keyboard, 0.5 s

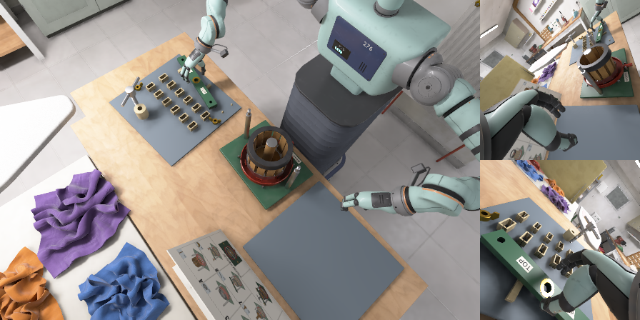R -141 892 733, 0 100 -1, -85 0 -52, 54, tips 13 6 105, 19 73 105, 5 72 105. L 324 711 181, -1 100 0, 100 1 -7, 40, tips 13 -13 104, 20 -66 105, 5 -66 105. Base. Camera 952, 3 92 40, 100 -4 0

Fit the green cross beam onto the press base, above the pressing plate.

R> f10 i1 e1 x6 thumb 0 4 0 index 1 -4 0 middle 0 -4 0
